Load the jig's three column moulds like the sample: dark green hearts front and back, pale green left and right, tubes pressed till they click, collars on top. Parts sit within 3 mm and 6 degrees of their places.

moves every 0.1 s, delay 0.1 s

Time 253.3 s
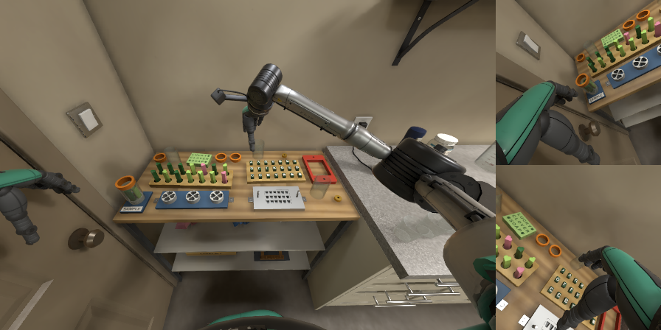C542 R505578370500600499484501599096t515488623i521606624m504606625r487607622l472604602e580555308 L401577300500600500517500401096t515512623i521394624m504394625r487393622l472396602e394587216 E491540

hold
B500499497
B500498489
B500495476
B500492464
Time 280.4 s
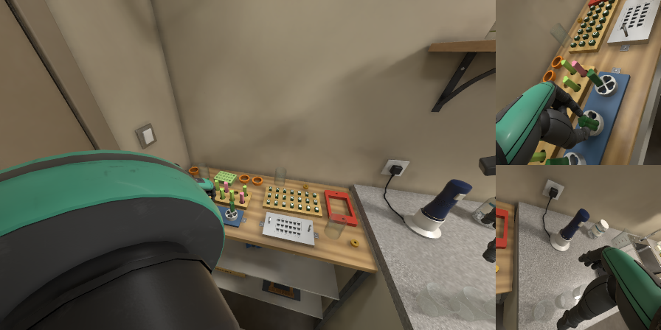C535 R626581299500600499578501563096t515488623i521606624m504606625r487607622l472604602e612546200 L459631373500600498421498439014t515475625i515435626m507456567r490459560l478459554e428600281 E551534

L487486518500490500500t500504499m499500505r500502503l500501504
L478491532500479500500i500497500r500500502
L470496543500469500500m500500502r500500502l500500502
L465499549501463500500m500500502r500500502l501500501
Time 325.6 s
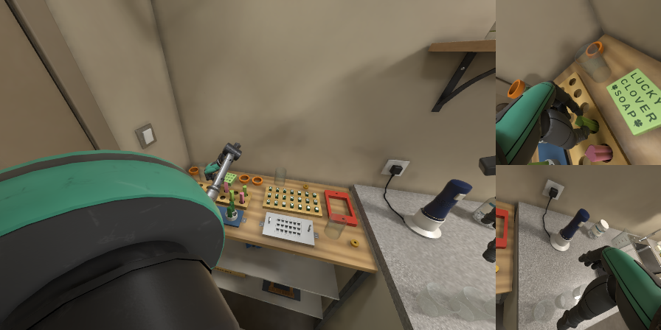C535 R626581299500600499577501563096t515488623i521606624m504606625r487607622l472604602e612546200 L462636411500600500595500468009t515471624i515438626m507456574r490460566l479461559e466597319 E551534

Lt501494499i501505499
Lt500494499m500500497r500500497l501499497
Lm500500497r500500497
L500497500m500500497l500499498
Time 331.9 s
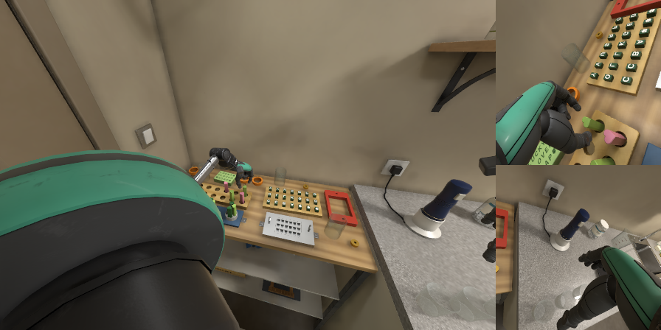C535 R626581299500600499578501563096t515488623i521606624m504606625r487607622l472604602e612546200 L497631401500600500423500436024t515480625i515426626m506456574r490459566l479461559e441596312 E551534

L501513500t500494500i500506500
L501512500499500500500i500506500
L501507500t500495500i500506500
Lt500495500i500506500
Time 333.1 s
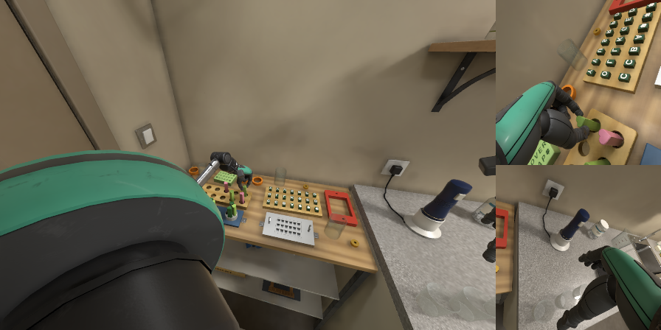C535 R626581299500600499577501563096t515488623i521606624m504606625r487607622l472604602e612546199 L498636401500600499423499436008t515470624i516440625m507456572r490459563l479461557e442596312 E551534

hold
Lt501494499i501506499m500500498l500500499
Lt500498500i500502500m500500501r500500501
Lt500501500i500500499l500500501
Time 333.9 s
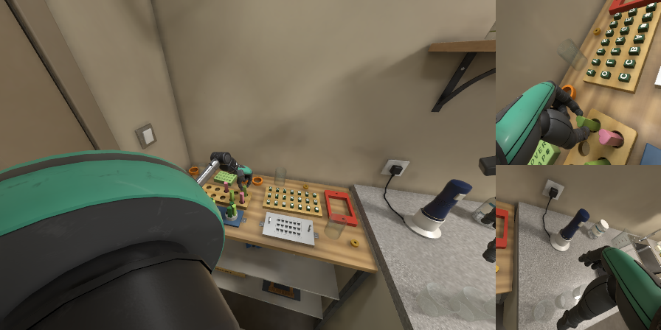C535 R626581299500600499577501563096t515488623i521606624m504606625r487607622l472604602e612546200 L498636401500600499423499436011t515472625i515437626m507456571r490460562l479461556e442596312 E551534

Li500493500m500500502r500500502l500500502
hold
Lm500500502r500500502
Lr500500502l500500502
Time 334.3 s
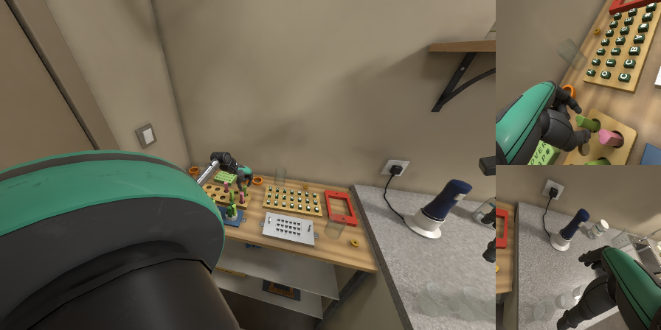C535 R626581299500600499577501563096t515488623i521606624m504606625r487607622l472604602e612546200 L498636401500600499423499436019t515477625i515430626m507456573r490460565l478461559e442596312 E551534

hold
Lm499501501
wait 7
L500500501501504500500t501493500i500507500
L500500502501507499500
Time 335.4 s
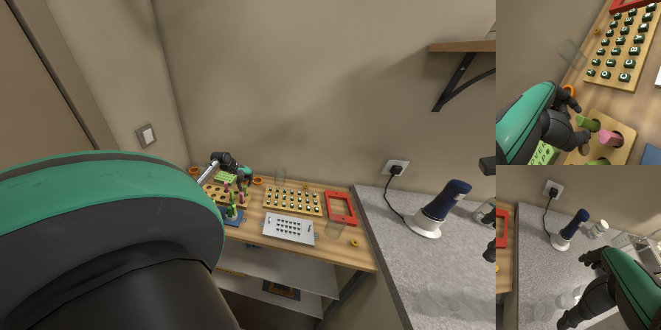C535 R626581299500600499577501563096t515488623i521606624m504606625r487607622l472604602e612546200 L497636401500600500422500437016t515475625i515431626m506457574r490460566l478461560e442596312 E551534

Lt500493499i500507499
L500499501500502500500t499494499i500507499
Li500506500
Lt500497499i500504499m500500499r500500499l501500499
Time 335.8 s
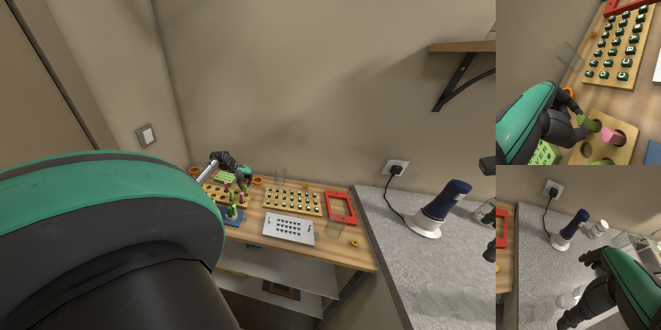C535 R626581299500600499577501563096t515488623i521606624m504606625r487607622l472604602e612546199 L498635401500600500419500441007t514470625i515437626m506457574r490460566l478461560e442596313 E551534

Lt501495499i501506498m500500497r500500497l501500497
Lt502494498
Lt501491498i501507498m500500497r500500497l500500497
Lm500500497r500500497l500500498
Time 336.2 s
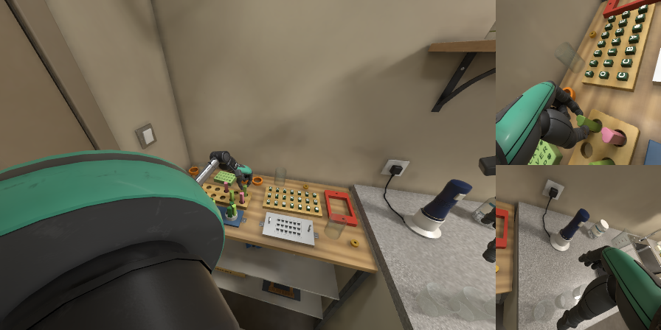C535 R626581299500600499577501563096t515488623i521606624m504606625r487607622l472604602e612546200 L498635401500600500419500441007t515470624i515439626m506457571r490460563l479461557e442596313 E551534

hold
Lt501493498m500500497r500499498l500499498
hold
hold
L500498499m500500498r499499499
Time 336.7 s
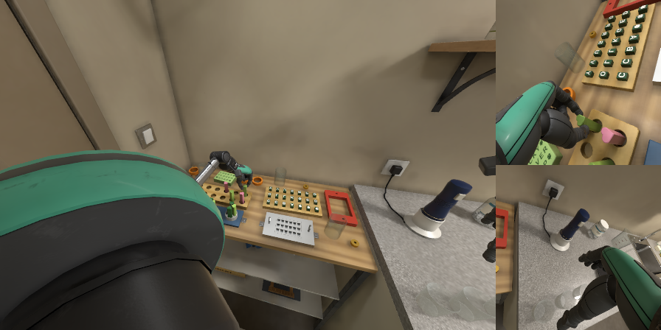C535 R626581299500600499578501563096t515488623i521606624m504606625r487607622l472604602e612546200 L498635401500600500419500441007t515469624i515439626m506456568r490459560l479460554e442596313 E551534

L500495499
L500490500
L499484500
L500472500
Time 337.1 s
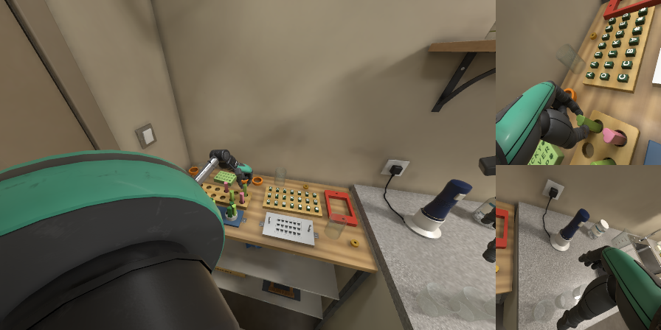C535 R626581299500600499577501563096t515488623i521606624m504606625r487607622l472604602e612546199 L498632401500600500419500441007t515469624i515439626m506456566r490458559l478460554e442595313 E551534

L500460500
L499451499
L495449494499499500500
L486463481499493500500
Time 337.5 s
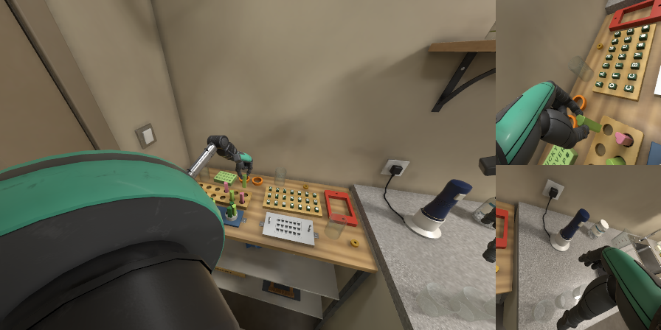C535 R626581299500600499577501563096t515488623i521606624m504606625r487607622l472604602e612546199 L497613400500600500420500440007t515469624i515439626m506456566r490458559l478460554e439591317 E551534

L476481467500485500500
L469495457500480500500
L465499453499477500500
L465503453499476500500
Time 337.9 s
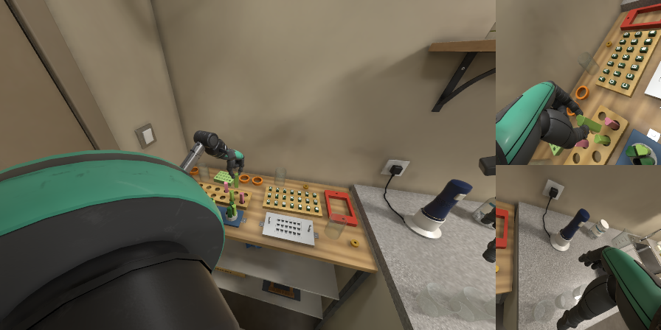C535 R626581299500600499577501563096t515488623i521606624m504606625r487607622l472604602e612546200 L486608385501600501437501422007t515469624i515439626m506456566r490458559l478460554e432597301 E551534

L469509456499475500500
L480527470499476501500
L492542486499478501500
L499542496499482500500
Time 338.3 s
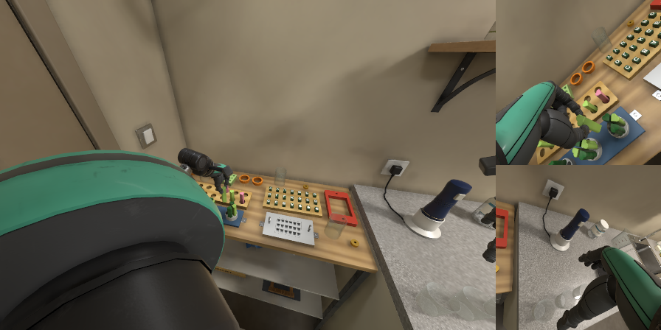C534 R626581299500600499577501563096t515488623i521606624m504606625r487607622l472604602e612546200 L477618372500600500467500406007t515469624i515439626m506456566r490458559l478460554e432603280 E551534

L501531499500487500500
L501517500
L501506499500498501500
hold
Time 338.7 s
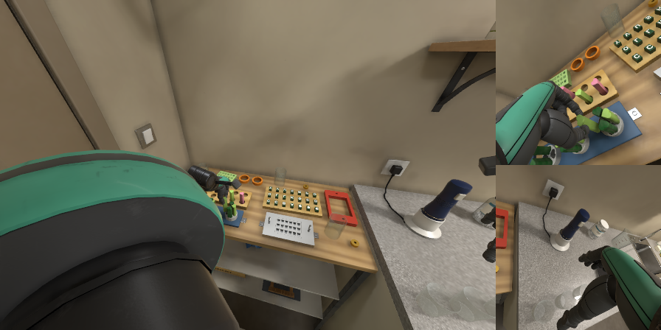C535 R626581299500600499577501563096t515488623i521606624m504606625r487607622l472604602e612546199 L477627371500600500478500402007t515469624i515439626m506456566r490458559l478460554e435605276 E551534

hold
L502502500501497496500
L503505499502494492500e502502488
L502506498e496498490
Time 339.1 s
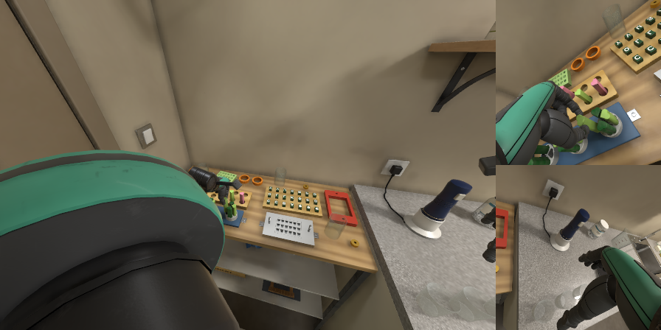C535 R626581299500600499577501563096t515488623i521606624m504606625r487607622l472604602e612546199 L478628371505600502482502402007t515469624i515439626m506456566r490458559l478460554e436605273 E551534

L501505499e492496497
L500505500500500499500e494497499
L500507500
L500508500
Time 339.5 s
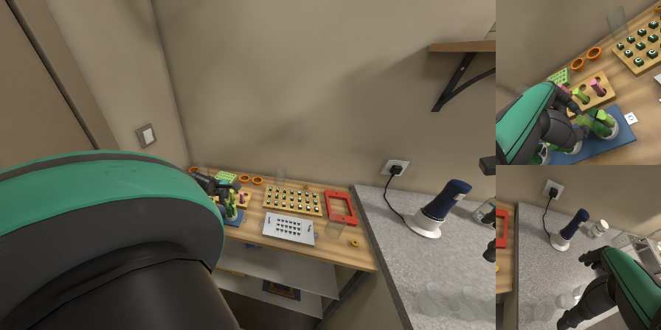C535 R626581299500600499578501563096t515488623i521606624m504606625r487607622l472604602e612546200 L478630371508600502484503401007t515469624i515439626m506456566r490458559l478460554e434604272 E551534

L500510500
L500510499
L500509499
hold
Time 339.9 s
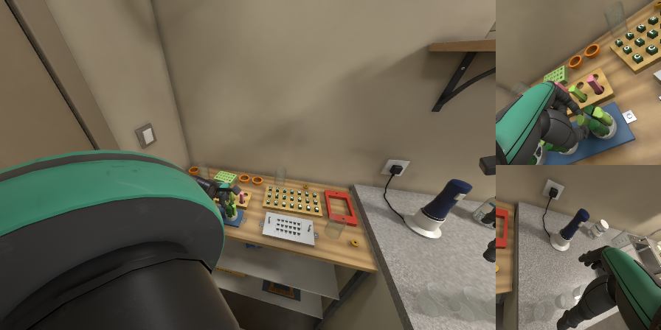C535 R626581299500600499578501563096t515488623i521606624m504606625r487607622l472604602e612546200 L478634371507600502484503401007t515469624i515439626m506456566r490458559l478460554e434604271 E551534

hold
hold
hold
Lt501494499i501505499
L500498500t500498500i500502500
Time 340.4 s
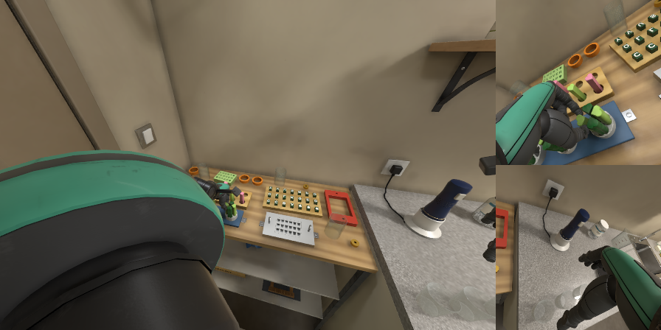C535 R626581299500600499577501563096t515488623i521606624m504606625r487607622l472604602e612546200 L478634371507600502484503401007t515469624i515438626m506456566r490458559l478460554e434604271 E551534

Lt500501500i500499500
Lt500501500
Lt500502500i500498500
L500497500t500502500i499498500
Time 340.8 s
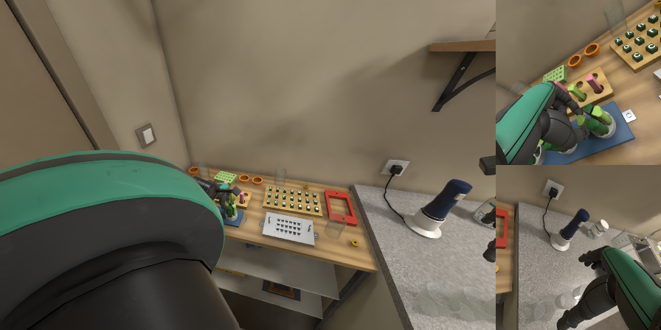C535 R626581299500600499577501563096t515488623i521606624m504606625r487607622l472604602e612546200 L478634371507600502484503401010t515471625i516437626m506456566r490458559l478460554e434604271 E551534

L500490500t500506500i499494500m500500501r500500501l500500501
L500484501t500509500i500490500m500499503r500500502l500501502
L501484506500503500500m500499504l501502503
L502487512500509501500m500499504r500500502l501501503
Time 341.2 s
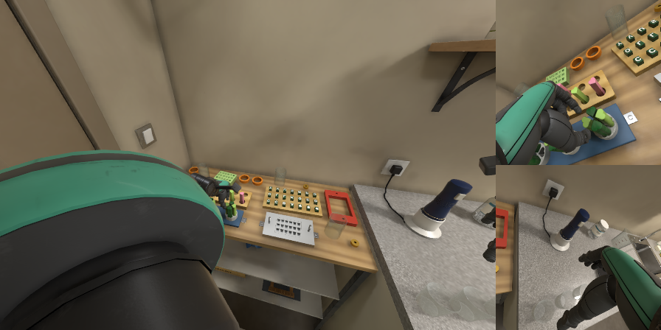C535 R626581299500600499577501563096t515488623i521606624m504606625r487607622l472604602e612546200 L479629372508600502482503402023t515479625i515427626m506456569r490458561l478461556e434604274 E551534

L503492517500520501500t500501500m500500502r500500502l501501502
L503496519500529502500m500501504r500500502l500500502
L504499520500535502500r500500502
L504500521500538502500m500500502
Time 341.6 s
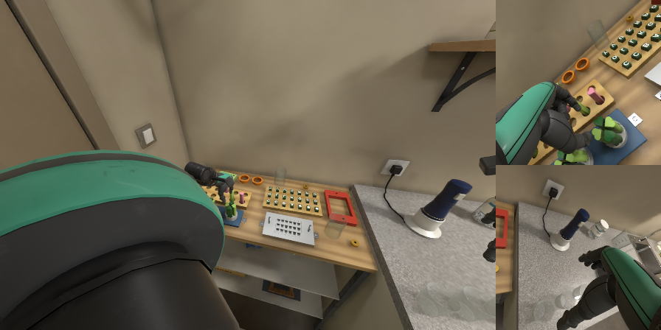C535 R626581299500600499577501563096t515488623i521606624m504606625r487607622l472604602e612546199 L480627379505600499448502415024t515480625i515426626m506456573r490458564l478461559e427598286 E551534

L504500522501538502500m500500501r500501501l500500501
L504501522501538501500r500501501
L504504521501538501500
L504506520501538501500r500501501
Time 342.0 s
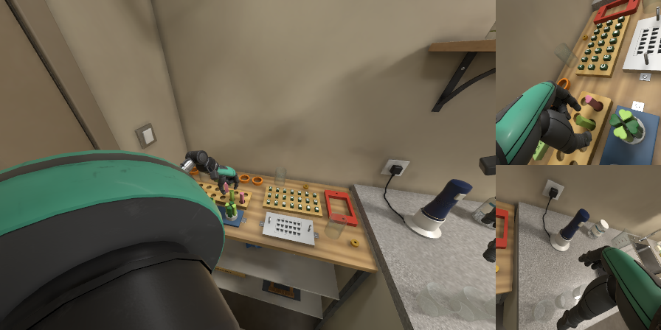C535 R626581299500600499578501563096t515488623i521606624m504606625r487607622l472604602e612546200 L482627388502600498411501455024t515480625i515426626m506456574r490459565l478461559e425589305 E551534

L503509515502534501500
L501510510502527501500
L500507504501516500500
L500502501501506500500
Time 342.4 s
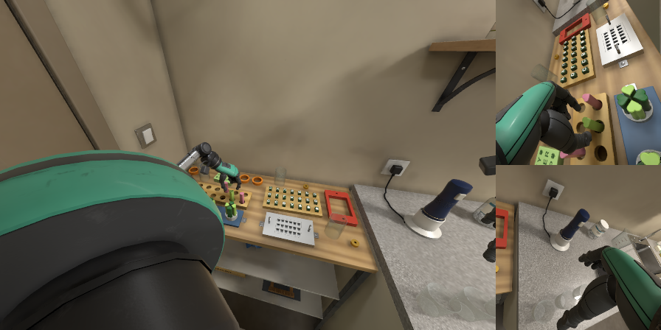C535 R626581299500600499578501563096t515488623i521606624m504606625r487607622l472604602e612546199 L482631393500600500400500492024t515480625i515426626m506456574r490460566l478461559e430584316 E551534

hold
hold
hold
L500506499499499500500t500496500i500505500
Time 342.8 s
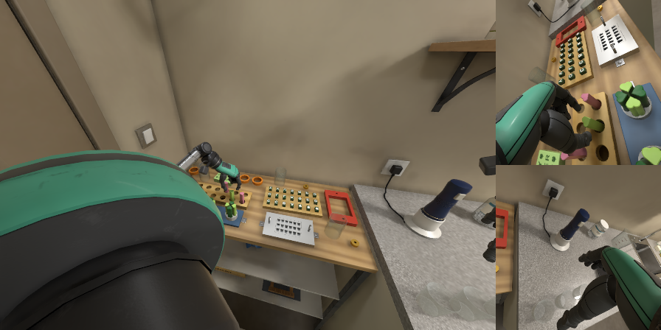C535 R626581299500600499578501563096t515488623i521606624m504606625r487607622l472604602e612546200 L482631393500600500400500493024t515480625i515426626m506456574r490460566l478461559e430584317 E551534

L501511499t500494500i500507500
L501511499500499500500i500507500
L500507500t500495500i500508500
Lt500495500i500508500
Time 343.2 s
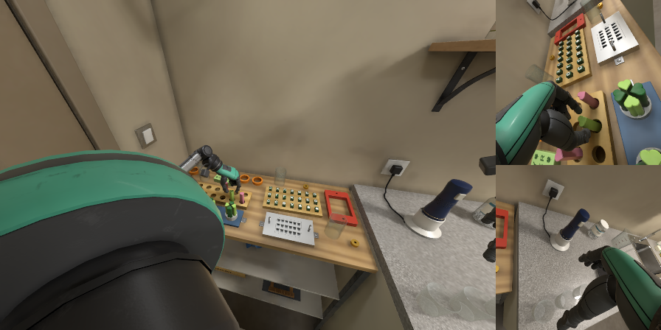C535 R626581299500600499577501563096t515488623i521606624m504606625r487607622l472604602e612546199 L483635393500600500400500492014t515474625i516434626m506456574r490460566l478461559e430585316 E551534

L500501500t500495500i500508500
Lt500495500i501508500
Lt500498499i501505498
Lt500494498i501508497m500500498r500499498l501499499
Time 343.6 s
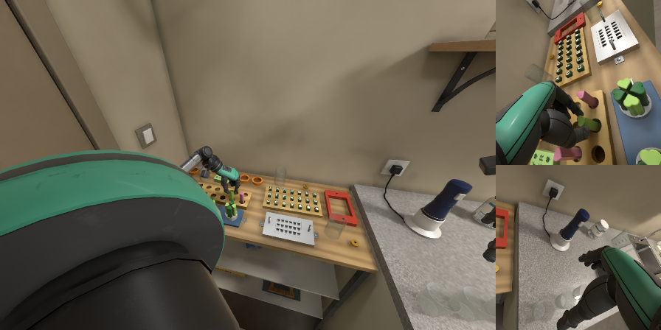C535 R626581299500600499577501563096t515488623i521606624m504606625r487607622l472604602e612546200 L483635393500600500400500492009t515472625i516440627m506456574r490460566l478461559e431586316 E551534

Lt501493498m500500497r500500497l501499497
Lt501491498i501507498m500500497r500500497
Lt501492498m500500497r500500497l501500497
hold
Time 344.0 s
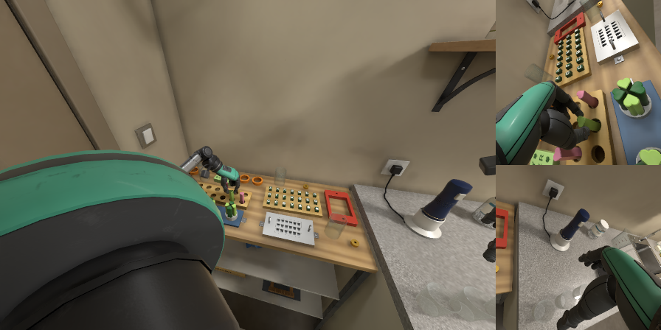C535 R626581299500600499577501563096t515488623i521606624m504606625r487607622l472604602e612546200 L483635393500600500400500492008t515472624i516441626m506456571r490460562l479461556e431586316 E551534

Lm500500497r500499497l500499498
hold
L500497500m500500497l500499499
L500494500
L500490500
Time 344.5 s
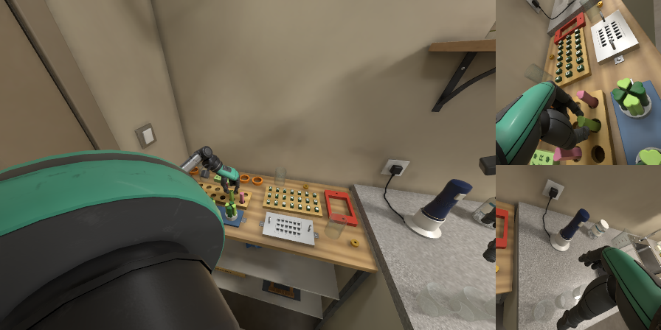C535 R626581299500600499577501563096t515488623i521606624m504606625r487607622l472604602e612546199 L483635393500600500400500492008t515471624i516441626m506456567r490459560l479459554e430585316 E551534

L500484499
L499473499
L499461500500497500500
L497454500500489500500
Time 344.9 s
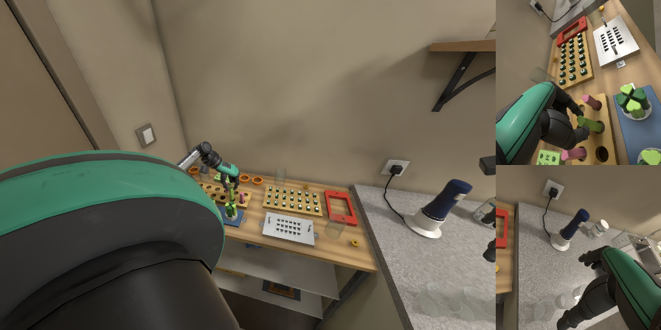C535 R626581299500600499578501563096t515488623i521606624m504606625r487607622l472604602e612546199 L482626393500600500400500491008t515471624i516441626m506456567r490459560l479459554e428583316 E551534

L491454498499481500500
L473468495499475500500
L454484492500473500500
L443496490500472501500
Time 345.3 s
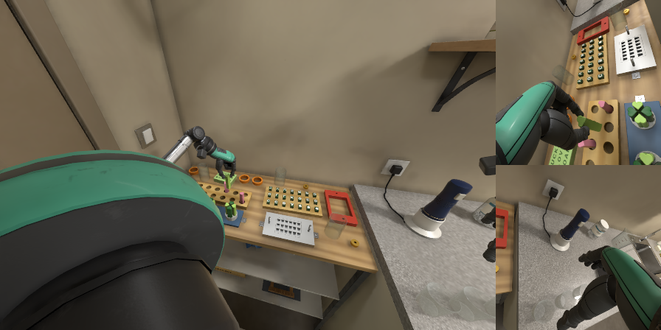C535 R626581299499600499577501563096t515488623i521606624m504606625r487607622l472604602e611546199 L475610391500600500407500463008t515471624i516441626m506456567r490459560l479459554e422584308 E551534

L441499489500472501500
L441500489500472500500
L442501490500472500500
L442502490499472501500
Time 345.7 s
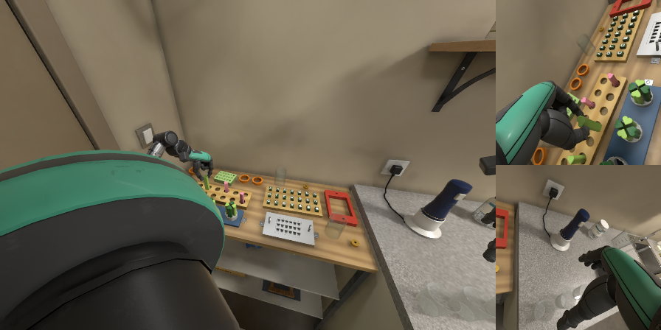C535 R626581299500600499577501563096t515488623i521606624m504606625r487607622l472604602e612546200 L451610387501600500429501430008t515471624i516441626m506456567r490459560l479459554e419589292 E551534

L445505490499473501500
L461522492500473501500
L479538495500475501500
L493540498500480500500
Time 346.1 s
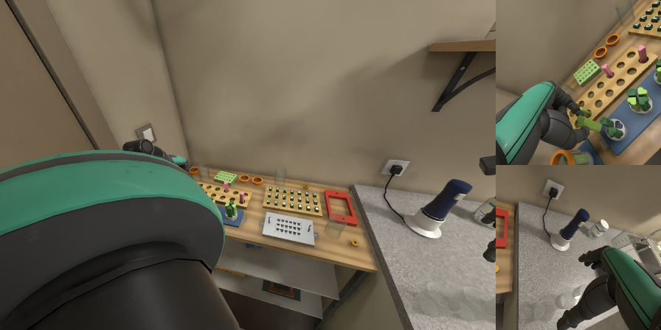C535 R626581299500600499578501563096t515488623i521606624m504606625r487607622l472604602e612546200 L432616383500600500461500408008t515471624i516441626m506456567r490459560l479459554e420594281 E551534

L500531499500485500500
L502517500
hold
hold
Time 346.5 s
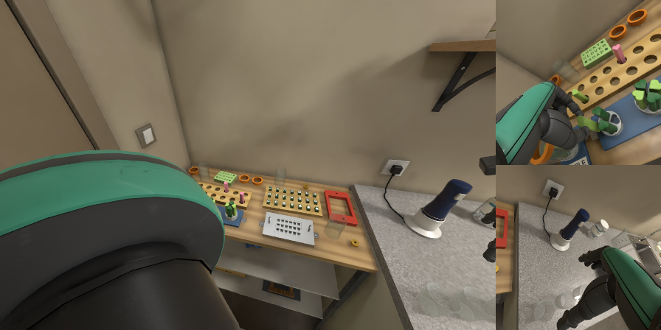C535 R626581299500600499578501563096t515488623i521606624m504606625r487607622l472604602e611546199 L431626383501600500478500402008t515471624i516441626m506456567r490459560l479459554e423597278 E551534

hold
L502503500499498498500
L504506500498497496500
L504507500
L502505501
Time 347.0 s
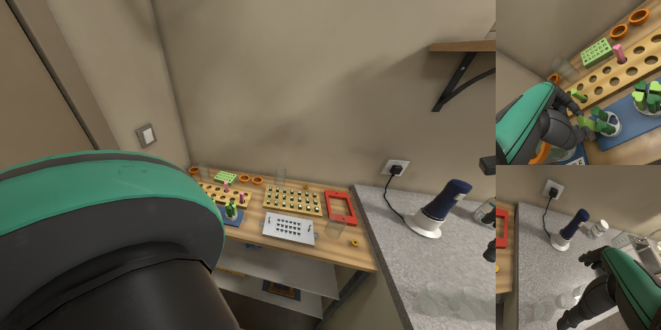C535 R626581299500600499577501563096t515488623i521606624m504606625r487607622l472604602e612546200 L432628383504600498480499402008t515471624i516441626m506456567r490459560l479459554e424598278 E551534

L500505500500500499500
L500506500
L500508500
L500510500
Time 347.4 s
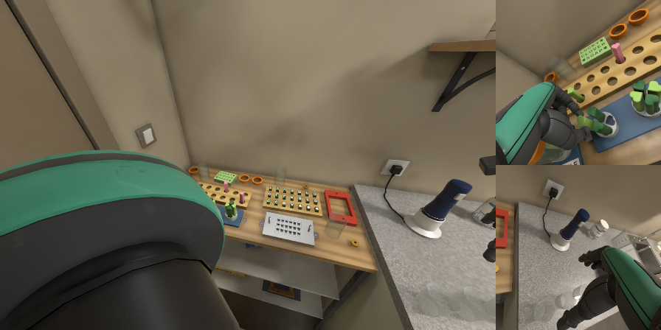C535 R626581299500600499577501563096t515488623i521606624m504606625r487607622l472604602e612546200 L432630383505600498480499402008t515471624i516441626m506456567r490459560l479459554e425598278 E551534

L500510500
L500509499
hold
hold
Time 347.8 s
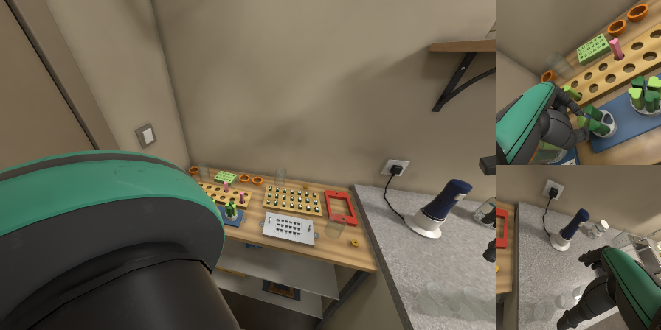C535 R626581299500600499577501563096t515488623i521606624m504606625r487607622l472604602e612546199 L432634383505600498480499402008t515471624i516441626m506456567r490459560l479459554e426599277 E551534

L500500500
hold
Lt501494499i500505499
Lt500498500i500502500
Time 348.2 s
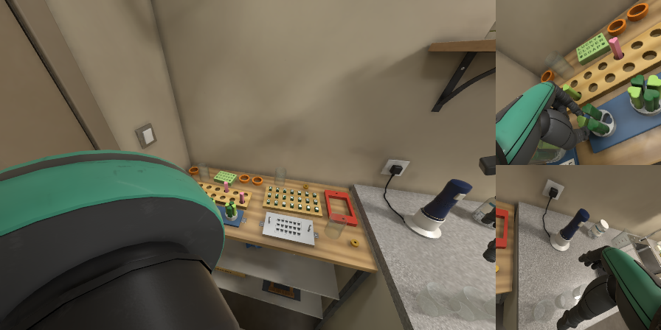C535 R626581299500600499577501563096t515488623i521606624m504606625r487607622l472604602e612546200 L432634383505600498480499402008t515471624i516441626m506456567r490459560l479459554e426599278 E551534

L500499500t500501500i500499500
Lt500502500
Lt500502500i500498500
L500499500t500502500i500498500
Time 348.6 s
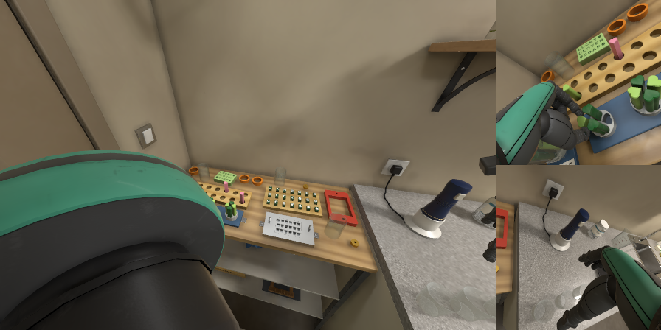C535 R626581299500600499578501563096t515488623i521606624m504606625r487607622l472604602e612546200 L432634383505600498480499402011t515473625i516439626m506456567r490459560l479459554e426599278 E551534

L500497500t500505500i499493500m500500501r500500501l500500501
L500490500t500510500i499487499m500501503r500501503l500501502
L500484502500499500500t500507500m500500505r500502503l500501504
L501482511500495501500t500503500m500500505r500501503l501502503
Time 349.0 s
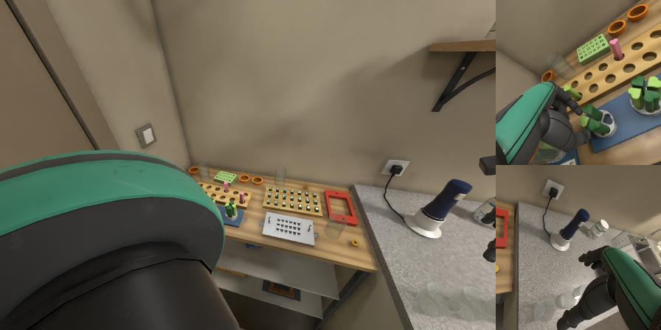C535 R626581299500600499578501563096t515488623i521606624m504606625r487607622l472604602e612546200 L432632383505600498481499402022t515480625i515429626m506457569r490460562l478460556e425598278 E551534

L502485524500489501500t500499500i500499500m500501503r500500502l501501503
L505492542500478502500m500500502r500500502
L507499553501468503500m500500502r500500502
L506507546501469504500
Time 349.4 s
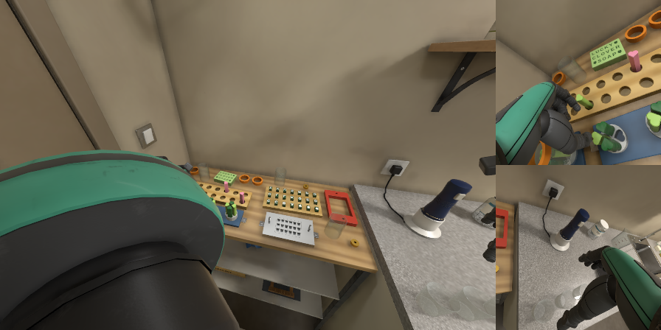C534 R626581299500600499577501563096t515488623i521606624m504606625r487607622l472604602e612546200 L434627396503600499503498400024t515481625i515426626m506457573r490460565l479461559e429598293 E551534

L504513530501476503500r500499501
L501511514501487502500
L500505504501495501500
hold
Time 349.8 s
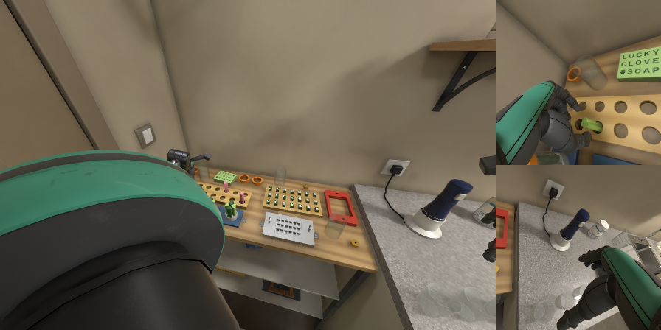C535 R626581299500600499578501563096t515488623i521606624m504606625r487607622l472604602e611546199 L434631406500600500532500405024t515481625i515426626m506457574r490460566l479461559e434599300 E551534

L500500499
L500501499t500497500i500503500
L501507500t500494500i500506500
L501512500500499500500
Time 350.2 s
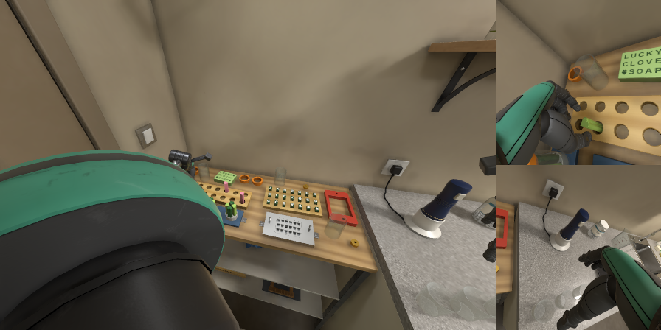C535 R626581299500600499578501563096t515488623i521606624m504606625r487607622l472604602e612546200 L435631406500600500532500405022t515479625i515428626m506457574r490460566l479461559e434599299 E551534

L501511499t500495500i500506500
L500507499t500495500i500506500
Lt500495500i500506500
L500501500t500495500i501506500
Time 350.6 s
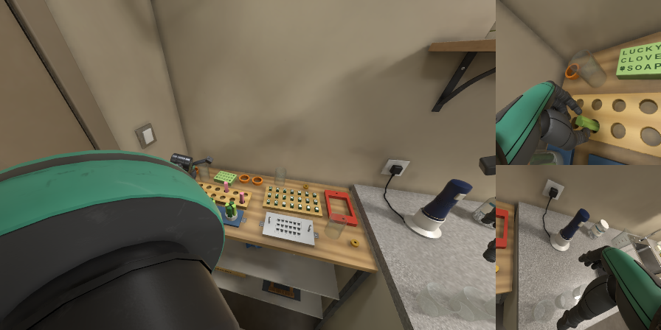C535 R626581299500600499578501563096t515488623i521606624m504606625r487607622l472604602e612546200 L435635406500600500533500406011t515472625i515435626m507457574r490460566l479461559e435600299 E551534

Lt500495500i501506500
Lt500498499i500503499
Lt501494498i501506498m500500498r500500499l500499499
Li501506498m500500497r500500497l500500498
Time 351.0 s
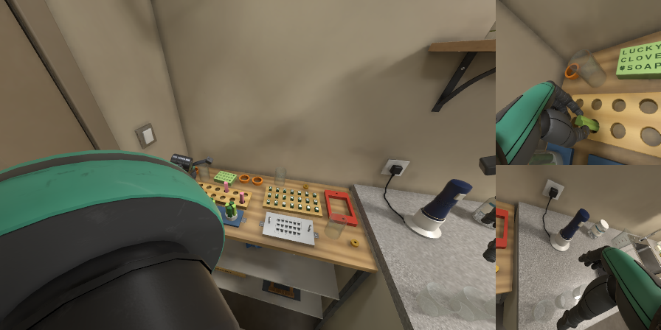C535 R626581299500600499577501563096t515488623i521606624m504606625r487607622l472604602e612546200 L435635406500600500533500406008t515470625i515438626m507457574r490460566l479461559e435600299 E551534

Lt501493498i501507498m500500497l500500497
Lm500500497r500500497l501500497
Lm500500497r500500497
hold
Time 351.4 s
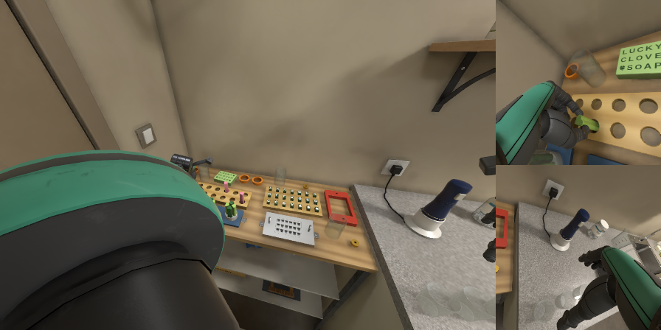C535 R626581299500600499577501563096t515488623i521606624m504606625r487607622l472604602e612546200 L435636406500600500533500406007t515470624i515439626m507457570r490460562l479461556e435600299 E551534

L500499500t500494499m500500497r500499498l500499498
L500497500
L500494500
L500490500
